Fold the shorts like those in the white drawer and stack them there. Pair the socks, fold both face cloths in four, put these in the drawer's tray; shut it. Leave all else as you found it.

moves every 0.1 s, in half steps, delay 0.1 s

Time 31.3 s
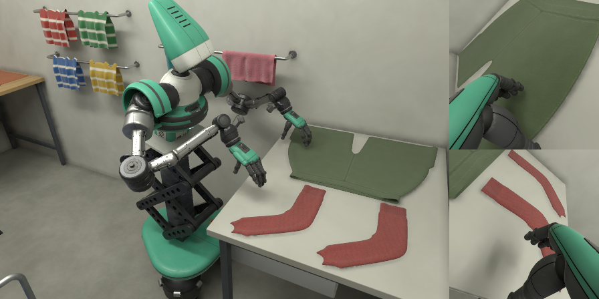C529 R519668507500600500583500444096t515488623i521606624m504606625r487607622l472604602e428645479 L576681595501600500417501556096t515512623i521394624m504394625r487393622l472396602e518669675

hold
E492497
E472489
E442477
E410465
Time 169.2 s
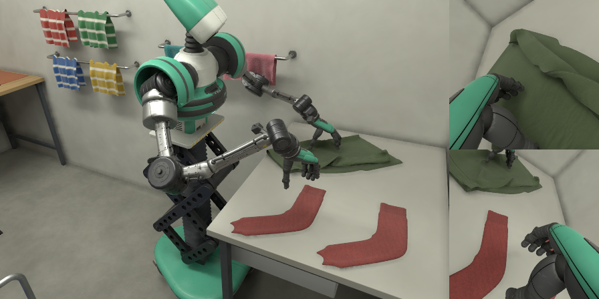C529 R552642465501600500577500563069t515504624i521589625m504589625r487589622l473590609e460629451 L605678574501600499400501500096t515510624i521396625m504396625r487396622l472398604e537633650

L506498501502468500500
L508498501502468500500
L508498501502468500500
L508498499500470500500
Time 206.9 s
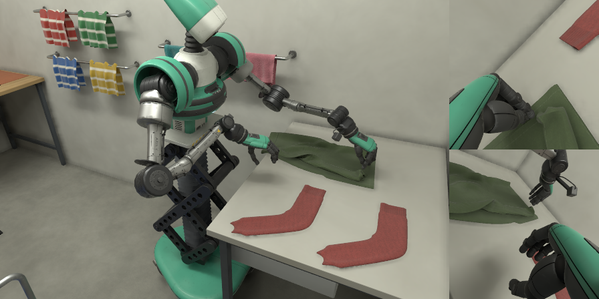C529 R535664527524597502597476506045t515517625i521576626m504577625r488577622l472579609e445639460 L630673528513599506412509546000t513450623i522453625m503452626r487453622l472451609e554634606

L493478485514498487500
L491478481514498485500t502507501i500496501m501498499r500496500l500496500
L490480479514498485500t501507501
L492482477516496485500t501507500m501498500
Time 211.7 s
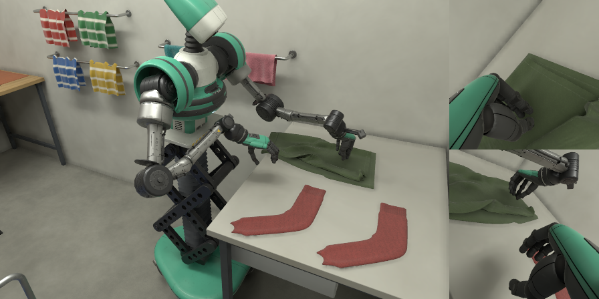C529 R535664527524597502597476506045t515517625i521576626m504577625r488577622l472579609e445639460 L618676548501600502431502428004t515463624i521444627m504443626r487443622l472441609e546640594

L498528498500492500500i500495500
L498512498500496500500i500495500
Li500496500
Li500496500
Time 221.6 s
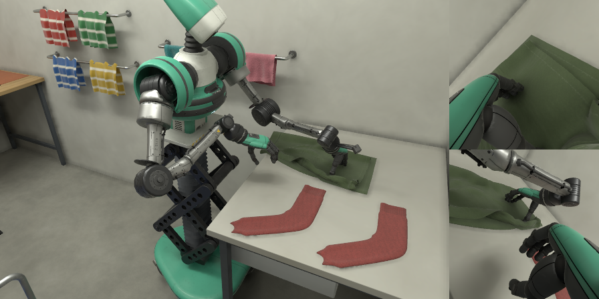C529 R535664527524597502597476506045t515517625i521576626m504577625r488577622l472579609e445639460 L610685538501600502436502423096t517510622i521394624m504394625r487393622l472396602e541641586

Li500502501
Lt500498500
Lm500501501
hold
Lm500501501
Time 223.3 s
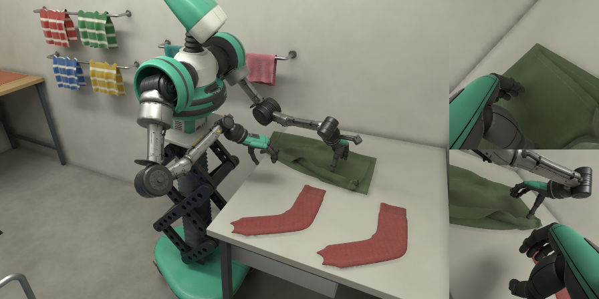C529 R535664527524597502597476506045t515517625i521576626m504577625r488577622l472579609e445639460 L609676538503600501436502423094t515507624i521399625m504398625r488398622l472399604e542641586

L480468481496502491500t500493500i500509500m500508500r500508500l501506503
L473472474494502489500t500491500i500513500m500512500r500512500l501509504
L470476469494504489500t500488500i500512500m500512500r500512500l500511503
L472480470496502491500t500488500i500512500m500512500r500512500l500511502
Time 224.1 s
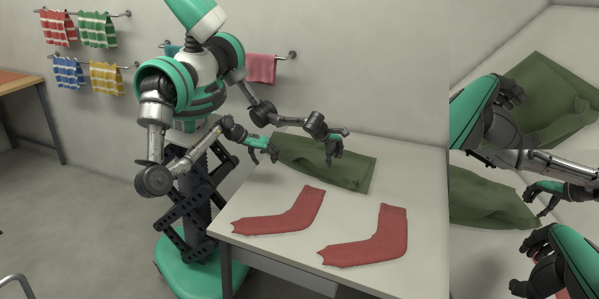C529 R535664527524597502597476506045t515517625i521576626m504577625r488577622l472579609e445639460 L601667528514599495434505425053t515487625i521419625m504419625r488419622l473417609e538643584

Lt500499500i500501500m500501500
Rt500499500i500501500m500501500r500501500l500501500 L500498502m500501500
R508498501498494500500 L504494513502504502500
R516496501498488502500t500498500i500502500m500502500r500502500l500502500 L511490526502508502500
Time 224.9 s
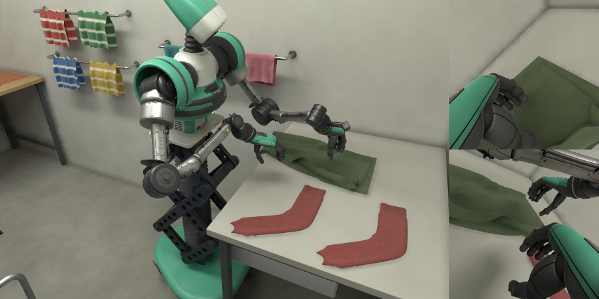C529 R542663528518598503595481524050t515514625i521579626m504580625r488580622l472582609e455637458 L606663539510600498427506432050t515486624i521421625m504420625r488420622l473418609e542643593

R541496513499474508500t500497500i500503500m500502500r500502500l500503500 L524486555507516507500
R541498513497474507500m500502500r500502500 L524486555507514505500
R544500517497478507500r500502500 L524486555505514505500
R544502519497480507500t500498500i500501500m500502500r500502500l501501500 L524488555505512503500t500499500r500501500l500501500
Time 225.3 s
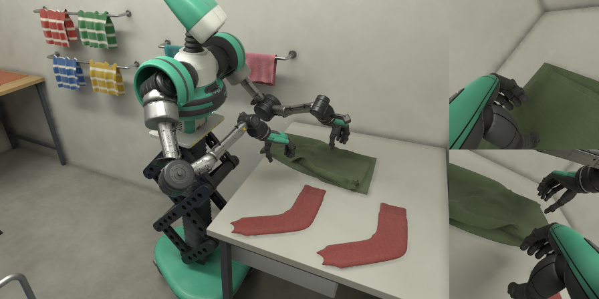C529 R549662531513599504591487540055t515512625i521582626m504582625r488582622l472585609e463635458 L610661550506600502420506440050t515486624i521421625m504420625r488420622l473418609e544643601

R547506522497480505500i500501500 L522490555504510501500i500501500m500501500
R547508524497480505500i500502500r500501500l500501500 L522490555502508500500m500502500r500501500l500501500
R547512526497482505500i500501500m500501500r500501500 L522490555500508500500t500495500i500502500m500501500
R550514528497482505500t500499500i500501500m500501500r500501500l500501500 L520492557502506498500t500499500m500501500r500501500l500501500
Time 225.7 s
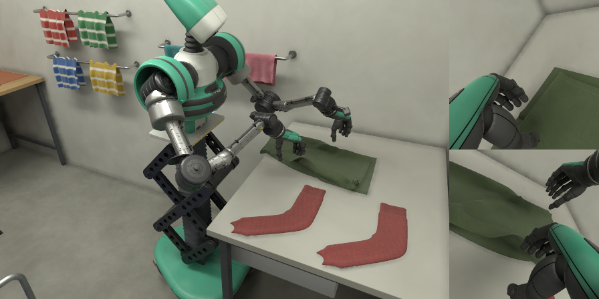C529 R559664536507600504584492553058t515510625i521583626m504583625r488584622l472586609e475634461 L615658561505600503416506446048t515485624i521421625m504421625r488421622l473419609e545642610

R552516531497480505500r500501500 L520492557502506498500e501494551
R553518535497480505500t500498500i500501500m500501500r500501500l500501500 L520492557502506498500t500501500r500501500l500501500e499492551
R555520537497482505500i500501500m500501500r500501500 L520494557502506500500m500501500e497492549
R553522535497482505500i500501500m500501500r500501500l500501500 L520496557500506500500m499500500r500501500l500501500
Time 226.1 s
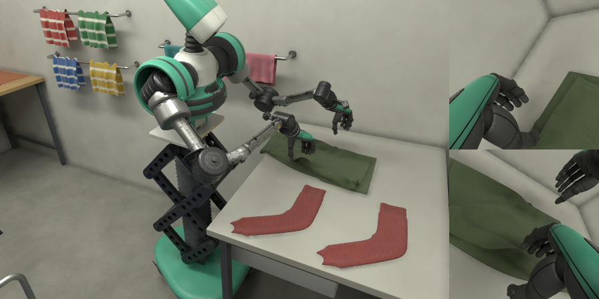C529 R571667542503600502576497565060t515509625i521584626m504584625r487585622l472587609e488632469 L620657574507600504414508450046t515484625i521422625m504422625r488422622l473420609e545641621

R544520531496484503500i500501500 L517496548500506498500i500501500m500501500
R535514524498488500500 L510496535m500501500
R519506513498494500500 L505498517502502500500
R505502503
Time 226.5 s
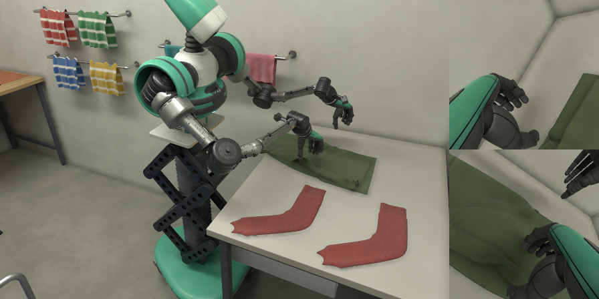C529 R580671548500600500569500572062t515509625i521585626m504585625r487585622l472588609e497630478 L623656583508600504412509453045t515484625i521423625m504423625r488422622l473420609e544640629

hold
hold
R500504500t500499500l500499500
R500510500t501504500i500498500m500499500r500499500
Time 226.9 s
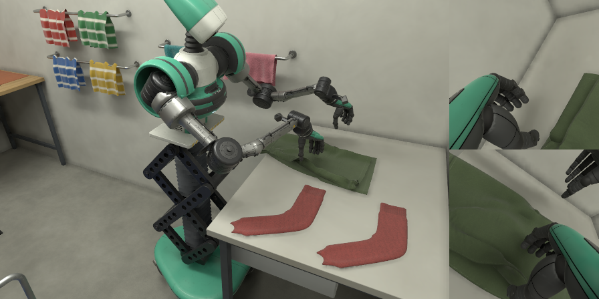C529 R580671548500600499569500572062t515508625i521585626m504585625r487585622l472588609e498630479 L623656583508600504412509454045t515484625i521423625m504423625r488422622l473420609e544640629

R498518500t500501500i500499500
R498522498t500505500i500497500m500498500l500499500
R500524498t501514499i500492500m500495500r500499500
R500524498t500502500i500499500m500499500r500499500l500499500
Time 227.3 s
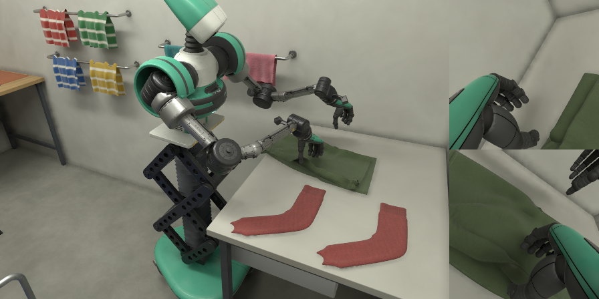C529 R580675548500600499569500572056t515512625i521583626m504583625r487585622l472586610e497631479 L623656583508600504412509454045t515484625i521423625m504423625r488422622l473420609e544640629

R500524500502500500500t500496500r500499500
R500522500t499494500i500503500m500501500r500498500l500498500
R500518500t500497500r500499500l500499500
R500514500t500499500
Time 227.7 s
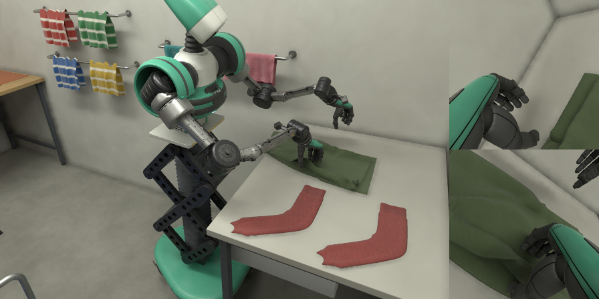C529 R580681548500600500569500572055t515512625i521582626m504582625r488583622l472585610e496633480 L623656583508600504412509454045t515484625i521423625m504423625r488422622l473420609e544640629

R500508500
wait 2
Rt500502500i500497500m500497500r500497500l500499500
Rt500505500i500495500m500495500r500495500l500496500
Ri500495500m500495500r500495500
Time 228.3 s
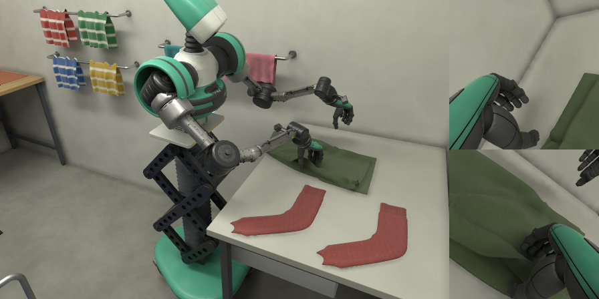C529 R580682548501600500569499572053t515513625i521580626m504581625r488581622l472584610e496633480 L623656583508600504412509454045t515484625i521423625m504423625r488422622l473420609e544640629

Rt500504500i500495500m500495500r500495500l500497500
Rt500504500i500494500m500495500r500495500l500497500
Rt500504500i500494500m500495500r500495500l500497500
Rt500504500i500494500m500495500r500495500l500497500
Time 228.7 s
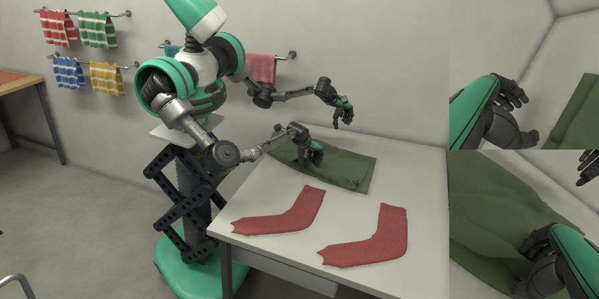C529 R580682548501600500569499572042t515517625i521575626m504575625r488576622l472580610e496633480 L623656583508600504412509454045t515484625i521423625m504423625r488422622l473420609e544640629

Rt500505500i500494500m500495500r500495500l500497500
Rt500505500i500494500m500495500r500495500l500497500
Rt500505500i500494500m500495500r500495500l500496500
Rt500505500i500494500m500495500r500495500l500496500
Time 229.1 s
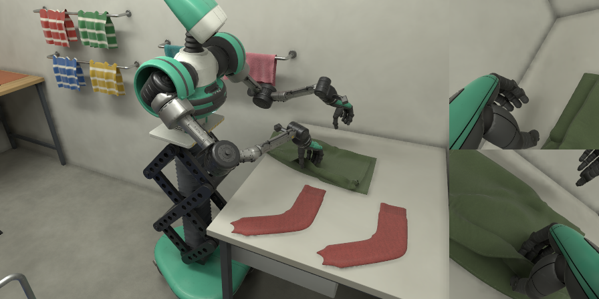C529 R580682548501600500569499572030t515523625i521567626m504569625r488569622l472576610e496633480 L623656583508600504412509454045t515484625i521423625m504423625r488422622l473420609e544640629

Rt500505500i500494500m500495500r500495500l500496500
Rt500506500i500494500m500495500r500495500l500495500
Rt500506500i500493500m500495500r500495500l500495500
Rt500506500i500493500m500495500r500495500l500494500
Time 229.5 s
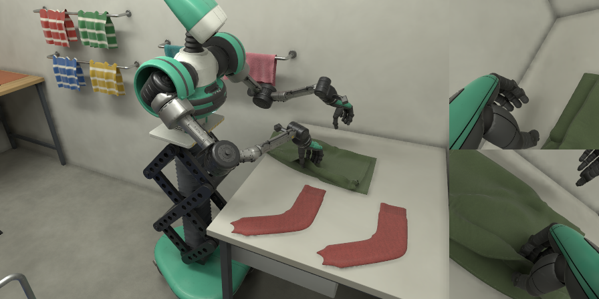C529 R580682548501600500569499572017t515529625i521559626m504562625r488563622l472570610e496633480 L623656583508600504412509454045t515484625i521423625m504423625r488422622l473420609e544640629

Rt500506500i500493500m500495500r500495500l500494500
Rt500506500i500493499m500495500r500495500l501494500
Rt500506500i500493498m500495500r500495500l501494500
Rt500506500m500495500r500495500l500494500
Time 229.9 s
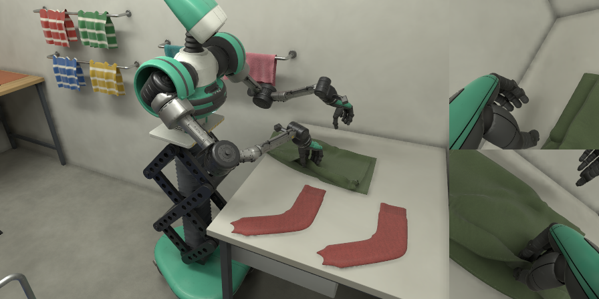C529 R580682548501600500569499572003t515536625i521552626m504556625r488557622l472563610e496633480 L623656583508600504412509454045t515484625i521423625m504423625r488422622l473420609e544640629

Rt500508499m500494499r500494500l500494500
Rt500505499m500494500r500494500l500494500
Rt500507498i499497499m500498499r500495500l500493499
Rt502524491i498488495m500495496l500494499
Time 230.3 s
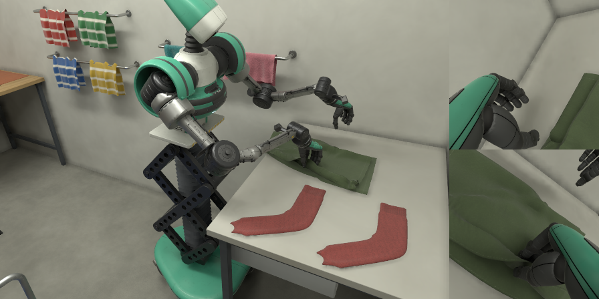C529 R580682548501600500569499572000t515537626i522551626m504552626r487550622l472555610e496633480 L623656583508600504412509454045t515484625i521423625m504423625r488422622l473420609e544640629

Rt505540481i497479491m501490494
Rt507549470i496473486m501487492
hold
hold
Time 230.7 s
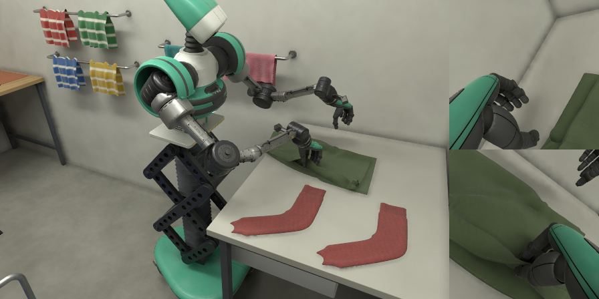C529 R580682548501600500569499572000t515539626i522551626m505552626r488547622l472549609e496633480 L623656583508600504412509454045t515484625i521423625m504423625r488422622l473420609e544640629

Ri496473486
hold
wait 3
R498494498504498497500
R497488494507498495500
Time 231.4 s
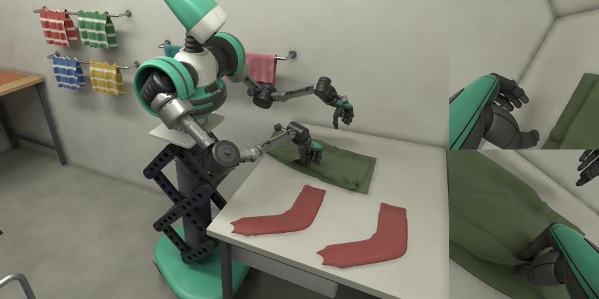C529 R580682548501600501569499573000t516539625i522551626m509552626r488547622l472549609e496633480 L623656583508600504412509454045t515484625i521423625m504423625r488422622l473420609e544640629

R494482491510498490500
R494480489514498487500
R494480489516498485500
R494482489516498485500
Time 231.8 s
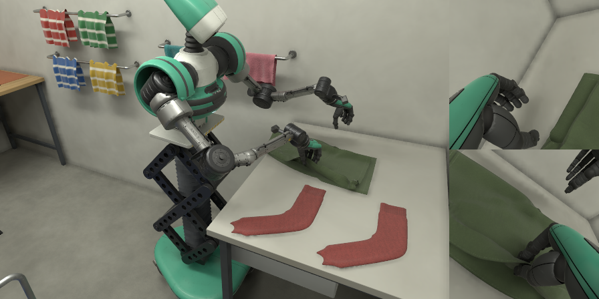C529 R579678546508599509567488573000t516539625i522551626m509552626r488547622l472549609e492635476 L623656583508600504412509454045t515484625i521423625m504423625r488422622l473420609e544640629

R494484489516498487500
R492488489516496487500
R494490489516496487500
R492494487516498487500
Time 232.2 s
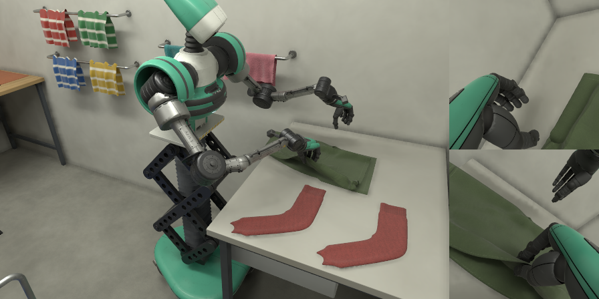C529 R578675545518596521563472572000t516539625i522551626m509552626r488547622l472549609e485637472 L623656583508600504412509454045t515484625i521423625m504423625r488422622l473420609e544640629

R494496487516498487500
R492498487516496487500
R492498489516496487500
R492498487516498487500
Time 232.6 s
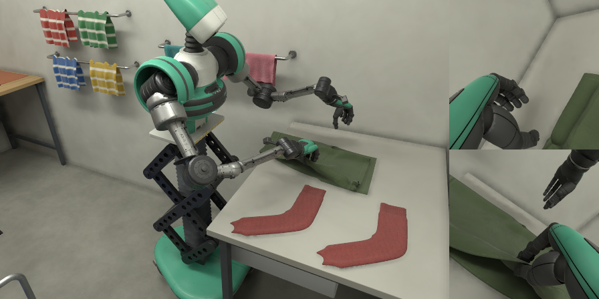C529 R577674543527591533558458569000t516539625i522551626m509552626r488547622l472549609e479639469 L623656583508600504412509454045t515484625i521423625m504423625r488422622l473420609e544640629

R494498487516498487500
R494500487516496487500
R492500487516496487500
R492500487516498487500
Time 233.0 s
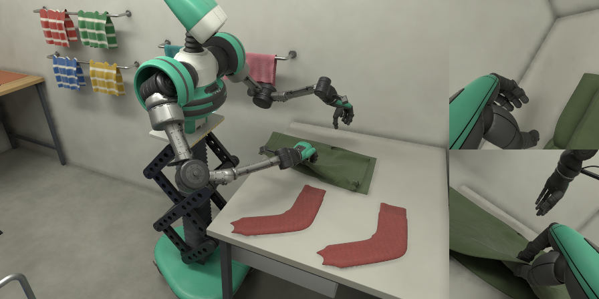C529 R576673540535582545551443564000t516539625i522551626m509552626r488547622l472549609e471643469 L623656583508600504412509454045t515484625i521423625m504423625r488422622l473420609e544640629

R491500485516498487500
R492502487516498487500
R494502489512498490500
R495502493509498492500
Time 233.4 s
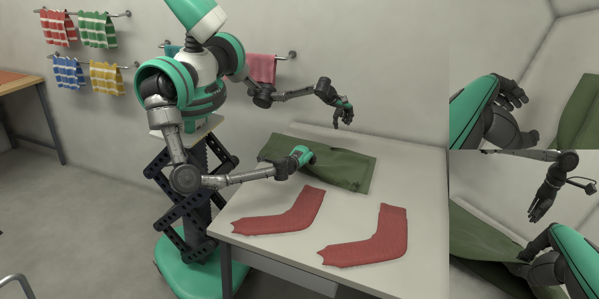C529 R575673538541574554545432558000t516539625i522551626m509552626r488547622l472549609e467647473 L623656583508600504412509454045t515484625i521423625m504423625r488422622l473420609e544640629

R497500496
hold
hold
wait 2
R500500502504498497500
